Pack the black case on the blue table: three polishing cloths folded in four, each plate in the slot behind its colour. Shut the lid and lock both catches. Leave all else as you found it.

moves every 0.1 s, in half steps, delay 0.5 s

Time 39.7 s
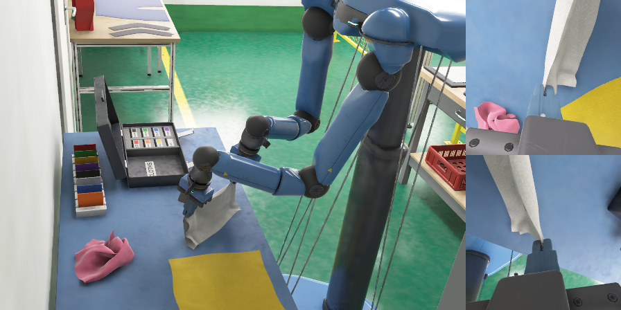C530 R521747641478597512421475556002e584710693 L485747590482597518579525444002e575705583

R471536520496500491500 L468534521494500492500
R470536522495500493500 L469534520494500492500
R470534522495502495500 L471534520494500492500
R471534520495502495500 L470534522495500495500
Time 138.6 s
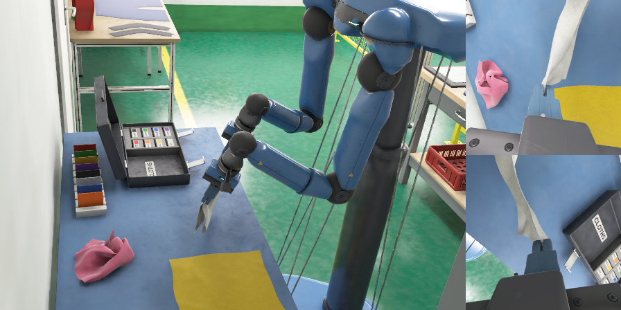C530 R511730647459591503410459518002e587710695 L498730586461591513590541483002e594710584

hold
hold
R511504496500506502500 L497502497502508500500
R523506491500512502500 L493506494502514502500
R530510484500518502500 L491508494502520502500
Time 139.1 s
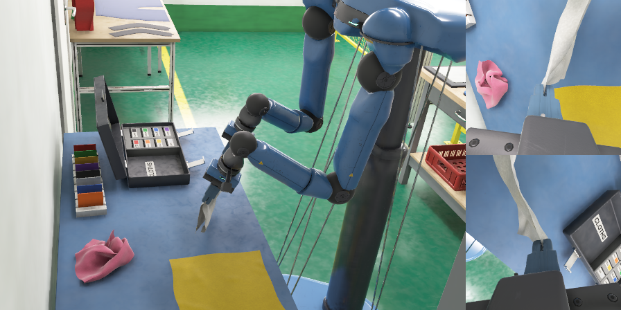C530 R511730647459591503410459518002e587710695 L499730586461591513590541483002e594710584

R538512478499522504500 L490510491502524502500
R540512476499524504500 L488514491503526503500
R540512476500524502500 L490514491503526503500
R539514474500524502500 L489512493503526503500
R539514472499524504500 L489512495502524502500
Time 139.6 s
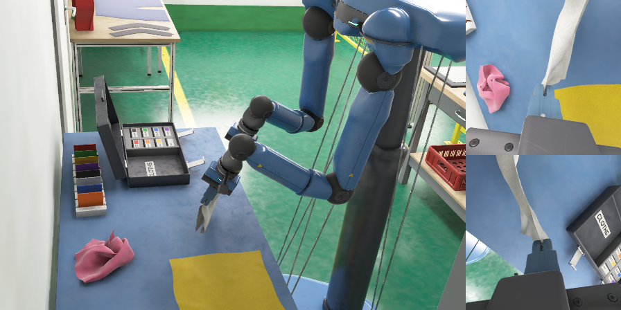C530 R514731646459591505412459523002e588710696 L498731586461591516588542476002e594710583

R534518475500522502500 L490518498500522500500
R524524483499518496500 L489522502498518498500
R503532497494512488500 L484530509494510492500
R483536511491504484500 L478536515488502489500
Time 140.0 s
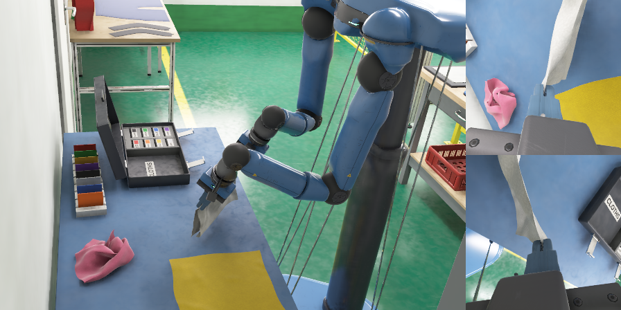C530 R523734640457590513419456539002e586710697 L495734584464590526581544460002e591709582

R470532522490502481500 L470532522485498486500
R465528527490502479500 L465526527483498484500
R465530527492500482500 L466528525485498484500
R466532523493500484500 L466534521486498489500
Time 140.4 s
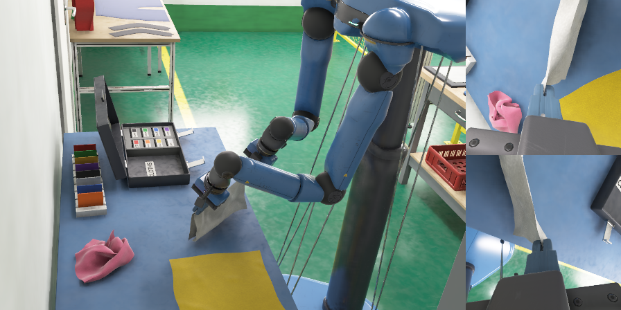C530 R529739636460590519426457551002e584710694 L493739584469590531574543448002e587708581

R468534521493502484500 L466536521486498491500
R468534523493502484500 L468534523486500489500
R468534523495500487500 L468534523488500489500
R466536523495500487500 L468536521488498491500
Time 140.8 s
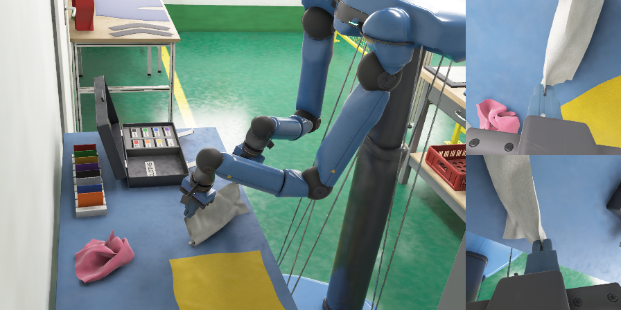C530 R522746641475596513422472556002e585710694 L486746589480596520578528445002e577706582

R468538523494500488500 L468536521490498491500
R468538521494500492500 L468536523494500492500
R470538522495500493500 L468538521495500493500
R470536522495500493500 L470536522495500493500
